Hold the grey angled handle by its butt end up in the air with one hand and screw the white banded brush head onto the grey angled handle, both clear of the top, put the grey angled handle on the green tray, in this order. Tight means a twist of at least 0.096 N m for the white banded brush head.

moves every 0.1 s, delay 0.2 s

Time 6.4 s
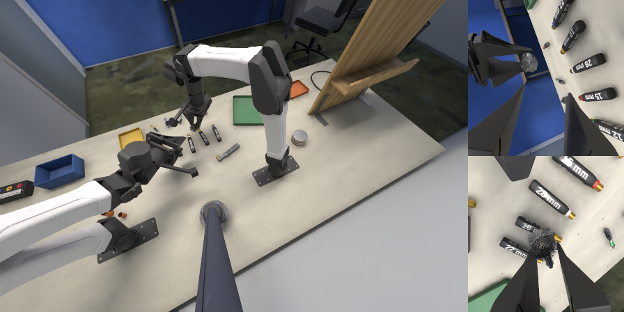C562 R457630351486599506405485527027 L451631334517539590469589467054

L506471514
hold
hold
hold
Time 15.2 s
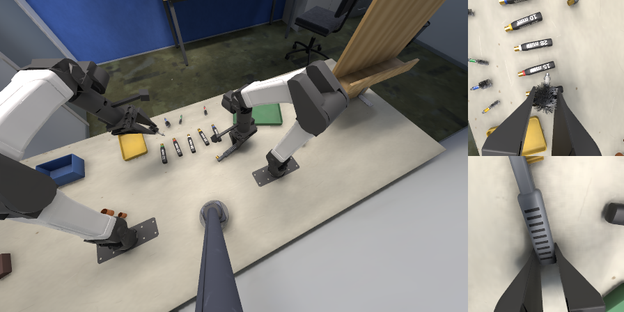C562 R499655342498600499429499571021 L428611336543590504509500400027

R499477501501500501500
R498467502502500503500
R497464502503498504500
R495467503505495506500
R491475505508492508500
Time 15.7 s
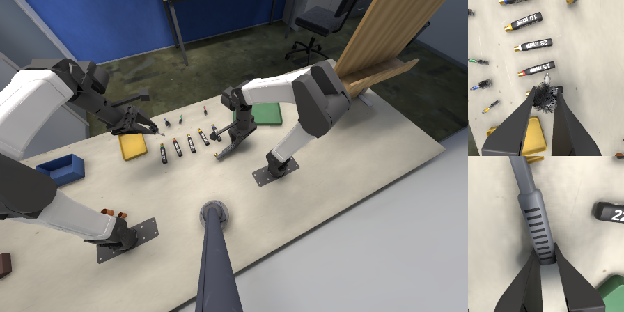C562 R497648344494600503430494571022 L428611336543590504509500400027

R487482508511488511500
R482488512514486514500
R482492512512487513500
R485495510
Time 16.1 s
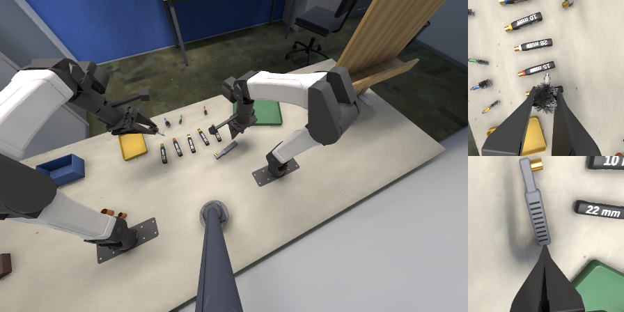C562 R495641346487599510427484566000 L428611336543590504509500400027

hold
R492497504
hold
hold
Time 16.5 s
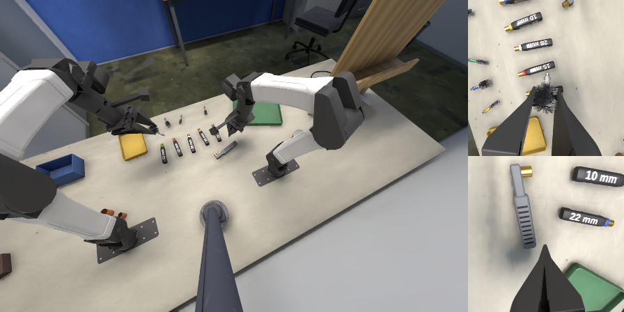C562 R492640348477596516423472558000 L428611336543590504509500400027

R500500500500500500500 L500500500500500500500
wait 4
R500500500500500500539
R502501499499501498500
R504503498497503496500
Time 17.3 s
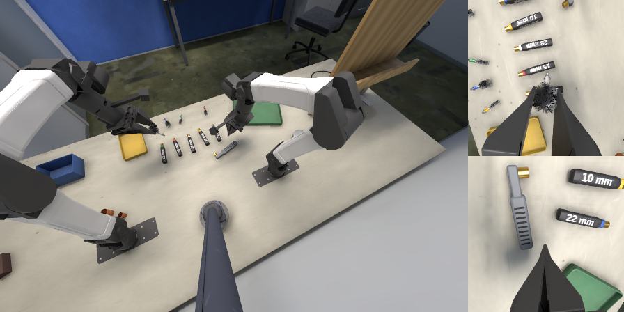C562 R491639348477596516423472557004 L428611336543590504509500400027

R509506496494505491500
R513509493491508487500
R517512491489510484500
R519515490488511483500
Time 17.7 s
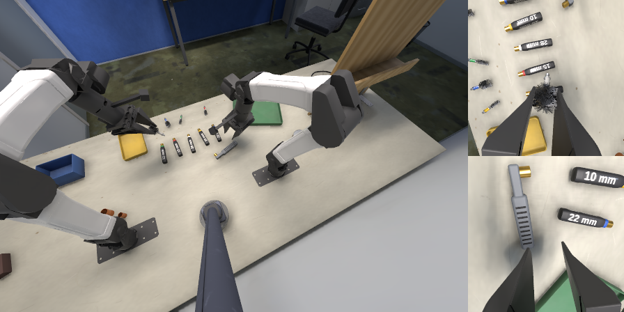C562 R492641348481597513423477560039 L428611336543590504509500400027

R517519492489510486500
R513524494492508489500
R508527497
R504529500498504497500
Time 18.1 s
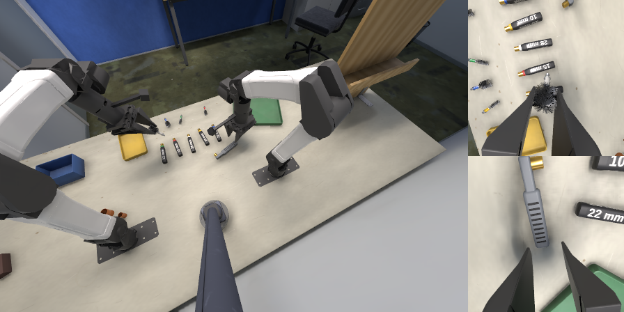C562 R496646346496600503426495567039 L428611336543590504509500400027

R499525504
R495519507
R494512507
hold
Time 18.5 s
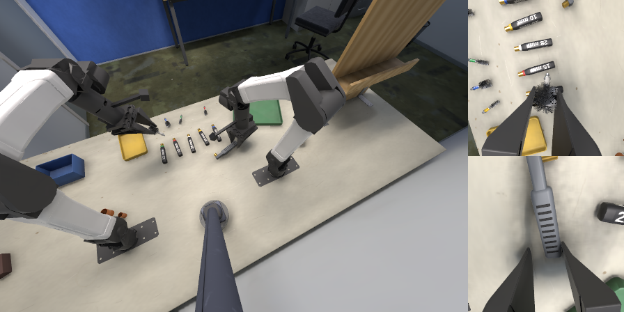C562 R498654344500600500428500569039 L428611336543590504509500400027

hold
hold
R498502502500500500500
R498503501
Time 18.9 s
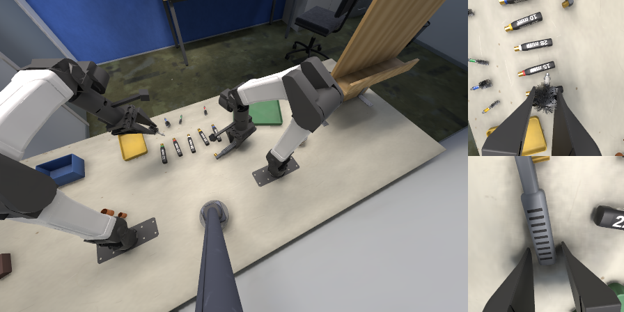C562 R497655345499600501428498569039 L428611336543590504509500400027

R498502501499500499461
hold
hold
hold
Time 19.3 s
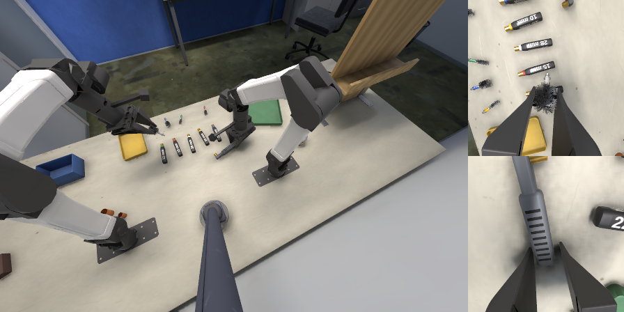C562 R496655346499600501428499569021 L428611336543590504509500400027

R502497499
R502491498
R502481498500499500500
R501470498501498501500
R500465498502497503500
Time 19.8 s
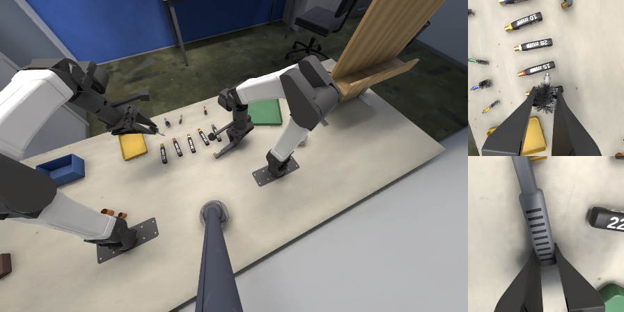C562 R496654346499600501428498569021 L428611336543590504509500400027

R499466499504494505500
R496472501507491507500
R490480505510488510500
R483486509513486513500
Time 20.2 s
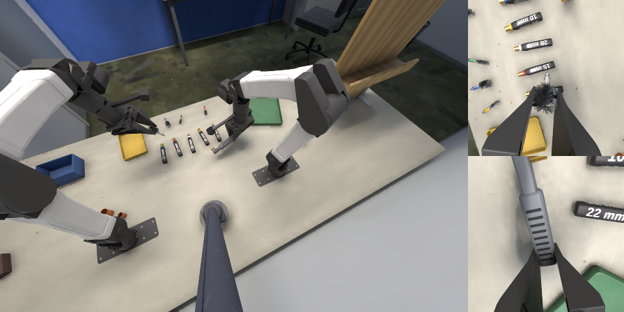C562 R495643347492599508426489566021 L428611336543590504509500400027

R477489513515485516500
R473490515517484519500
R470489518518484520500
R469488519519483521500
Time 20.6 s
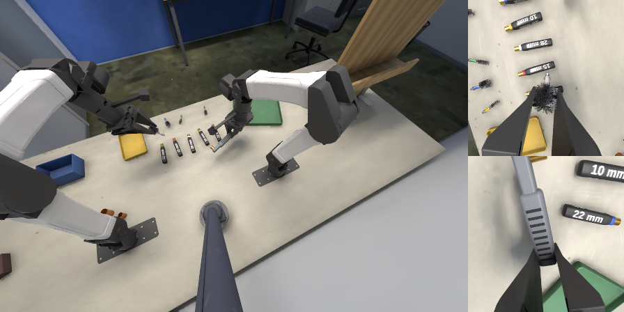C562 R491640349481597517421475556021 L428611336543590504509500400027

R468488520519483521500
R468487520520483522500
R467485521520483522500
R466483521521483522500 L502501501
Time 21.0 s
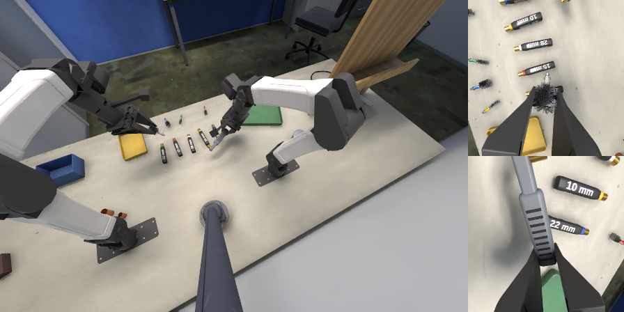C562 R485639353463589527420455540021 L428611336543590504509500400027

R466481521521482522500 L506503503
R467480521521482523500 L513506507500500501500
R467479521522482523500 L521511511
R468480519521483522500 L530516517501499503500
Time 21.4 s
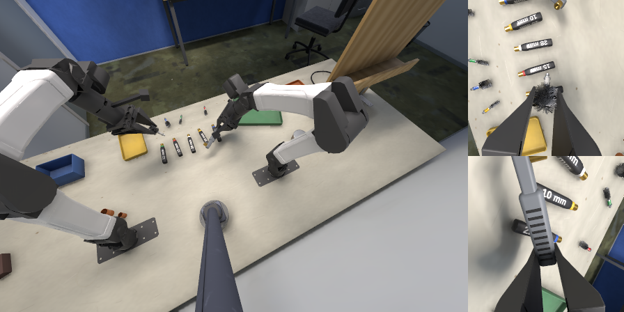C562 R479637358445576534426437521021 L430612336543590503507500400027

R468480517521483522500 L538522521502498504500
R471480515519485520500 L541524524
R476481512516488517500 L539524525503497504500
R482482508513491513500 L533520524
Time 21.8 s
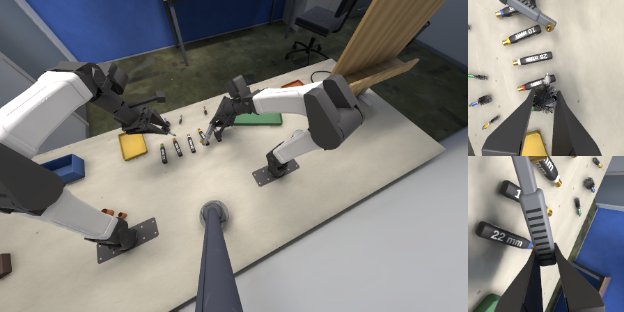C562 R472636362429561535435424502021 L441617339541591502505500400027

L525516521503496503500
L516510517
R495493502504497504500
hold
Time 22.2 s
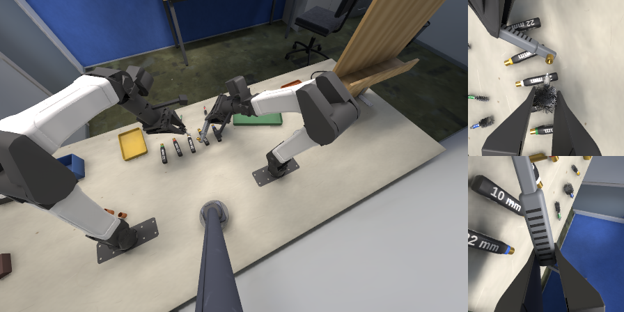C562 R469632364422551536443418491021 L450622343539592503505501400027

hold
hold
L502503501499500500500
L504505499498502499500
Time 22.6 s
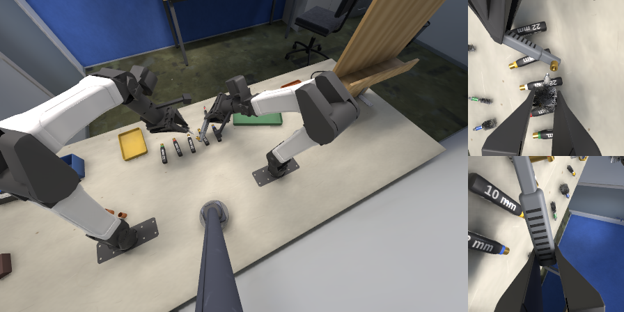C562 R468632364421549536444418490021 L451622345539592505507502400027

L505506496496503498500
L506505493496504497500
hold
L505501493497503497500
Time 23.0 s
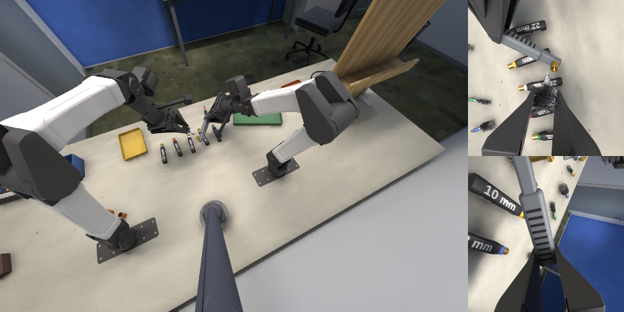C562 R468632364421549536444418489021 L451624344539592502506500400027

hold
hold
hold
hold
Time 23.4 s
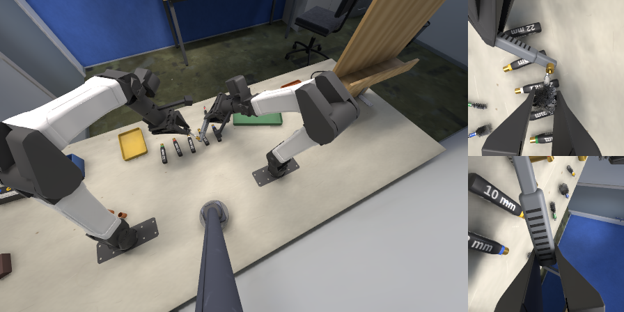C562 R468632364421549536444418489021 L452624343540591500504498400027

R498497500
R497497501
R496496501
R495494502
R495493502
R495493501
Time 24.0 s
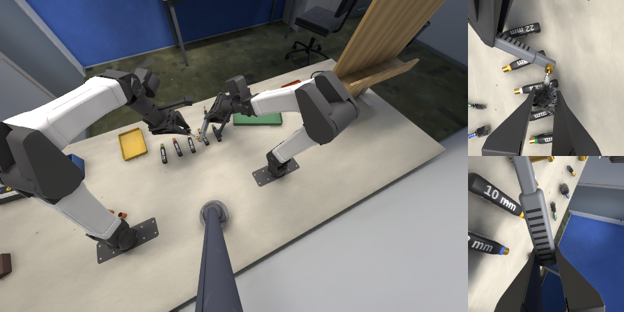C562 R468631365421549535444418489021 L452624343541591500504498400027

R496494500
R496495500
hold
hold
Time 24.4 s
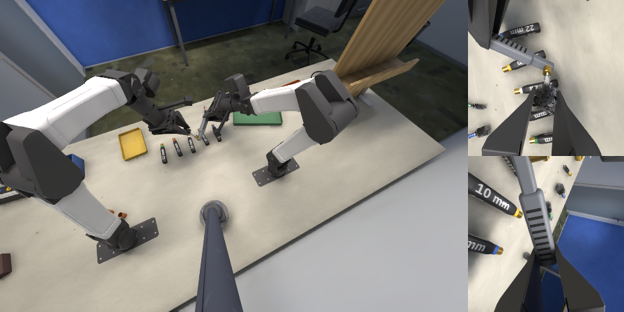C562 R466630365420548535445417488021 L452624343541591500504498400027

R499499501
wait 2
L501500499508511500500
L500500500518523500500
L500500500531539501500
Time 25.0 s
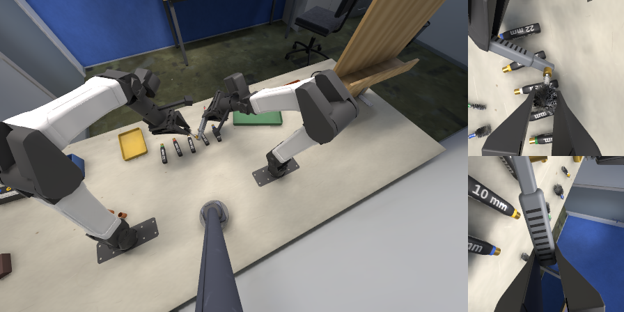C562 R466629365420548535445417487021 L452624343541591500504498400027

L499500500542552501500
L499500500549562502500
L498501501554568502500
L498501502557571502500
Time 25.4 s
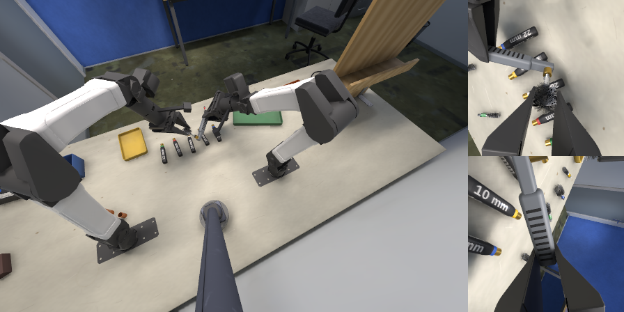C562 R466630365420548535445418487021 L453624342543589510469525408027

L497502503558572502500
L497502504559573502500
L496502504560573502500
L496502505561573502500
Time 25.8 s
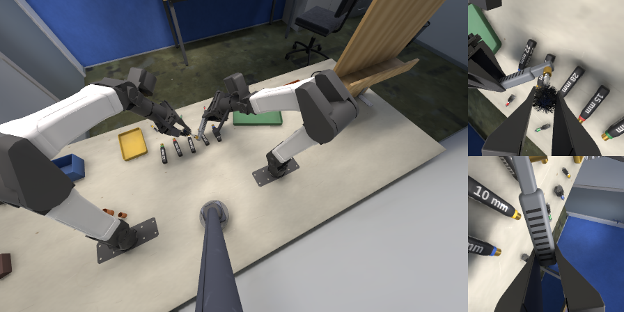C562 R466629364420548535445417488021 L452625341552583521431555453027

L497502506561573502500
L497502507561573502500
L498502509562573502500
L499501509562573501500
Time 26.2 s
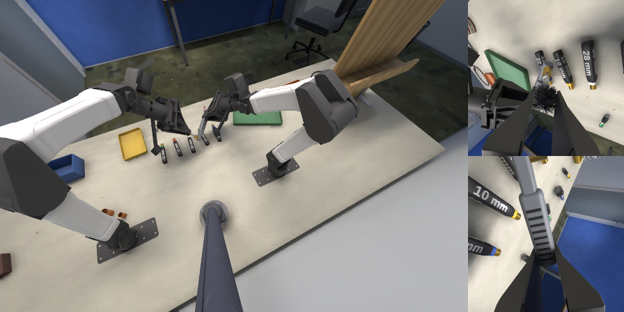C562 R466629364419548535445417487021 L452625341567571521426560531027

L500501510561573501500
L500501510561573500500
L501501509560572500500
L502500507556567499500
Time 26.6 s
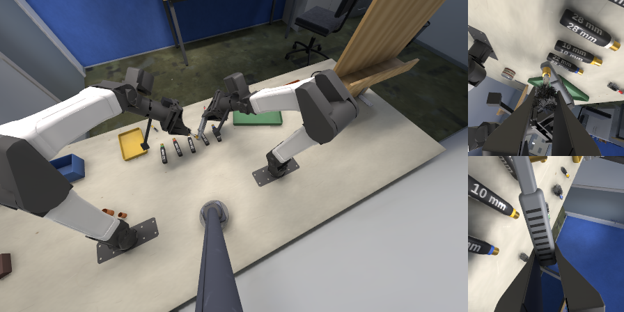C562 R466629365419547535445417486021 L451626342576564508467527590027

L503499505549559498500
L503499504536544498500
L503499503524529498500
hold
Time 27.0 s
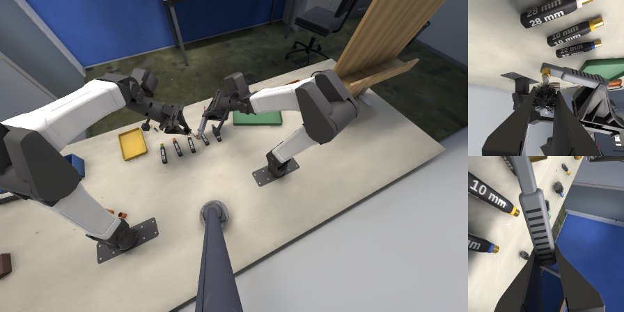C562 R466629365420548536445418486021 L451626343576564493523482596027

hold
L502499502505505499520
hold
hold
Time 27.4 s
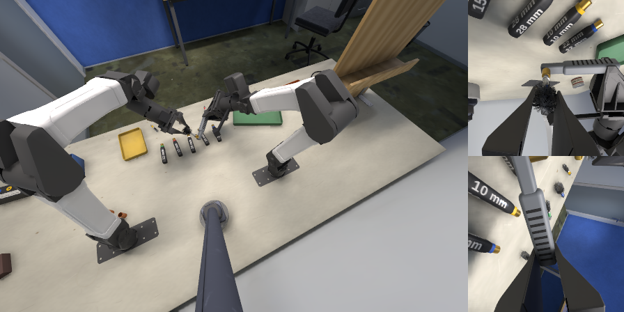C562 R466629365420548536445418487021 L451626343575565489539470587027

hold
L501500501500499499512
L501500500492489500500
L501501500483476500500
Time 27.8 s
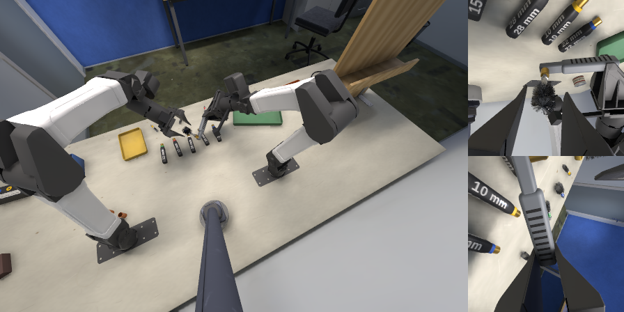C562 R466629365420548536445418487021 L451626344575565489541468586057

L501500500470460500500
L501499500459445500500
L502498502451435499500
L503498503447429499500
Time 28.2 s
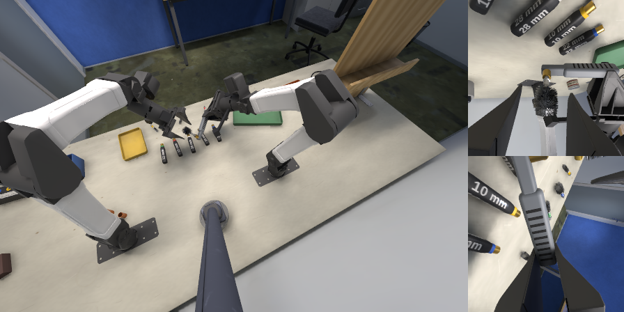C562 R466629365420548536445418487021 L451627342577564493524481595059

L503498504444425500500
L504498504443424500500
L504497505443423500500
L504497505442423500500
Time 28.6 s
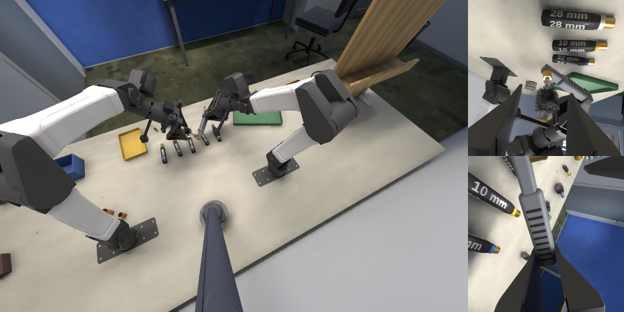C562 R466629365420548536445418487021 L451627341575565509465528590059

L504497505442422500500
L503497505441422500500
L503499505441423500500
L502501503439423499500
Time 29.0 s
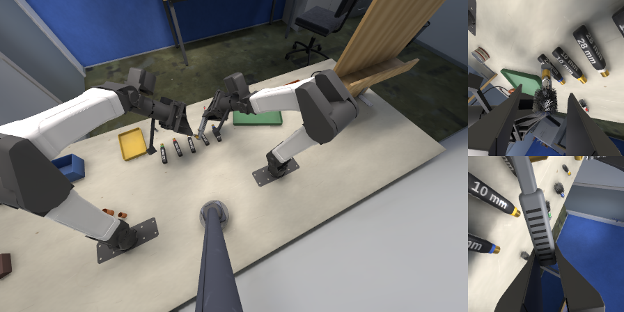C562 R466629365420548536445418487021 L452626342565573521424559526059

L501502501439423499500
L501502499438423499500
L500502499438423499500
L500502499439424499488
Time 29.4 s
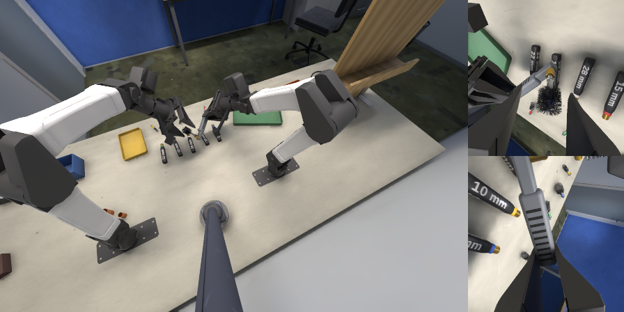C562 R466629365420548536445418487021 L453626344552583519435553445059

L499503498444430499500
L498503498451439500469
L497503498464455500500
hold
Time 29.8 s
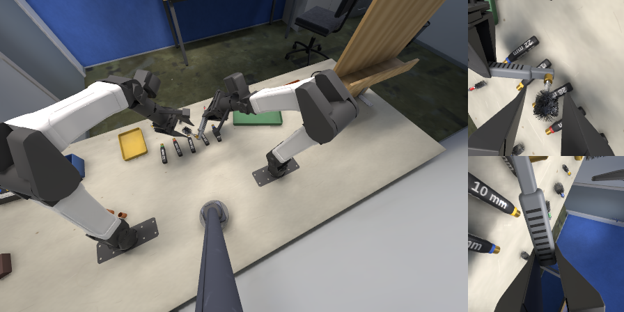C562 R466629365420548536445418487021 L454625344546589505488512401036

L498502498486483500495
hold
hold
L499502498497499501500
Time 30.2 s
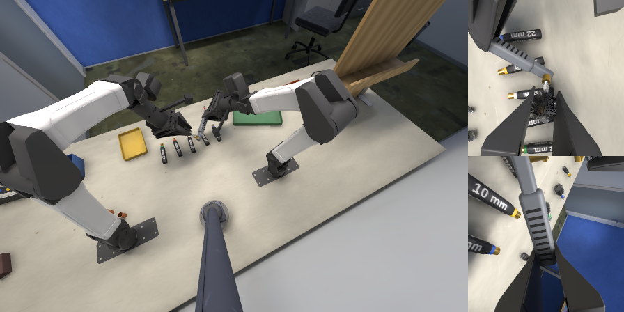C562 R466629365420548536444418487021 L454626344546589499517490402028

L499502498505508501500
L499502497514520501500
L499502497527536502500
L499502497538550502500
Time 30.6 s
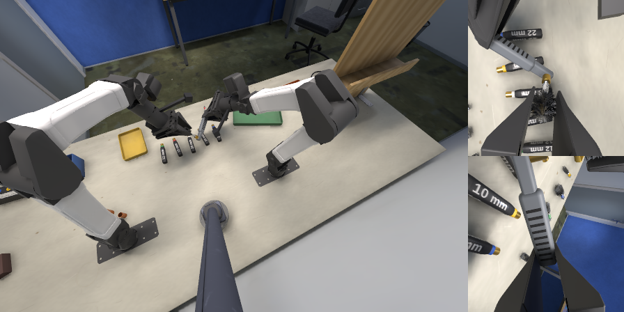C562 R466629365420548536444418487021 L454626344546589498518489402028

L498502498546560503500
L498503498552566503500
L497503499555568503500
L497503500556570503500
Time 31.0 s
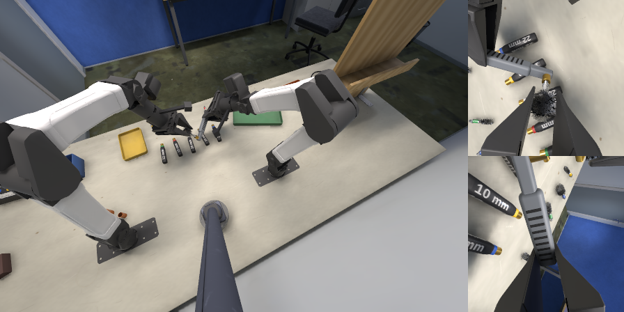C562 R466630365420549536444418487021 L454626343547588506479518404028

L496503502557570503500
L497502504558571503500
L497502505558571502500
L497502506559571502500
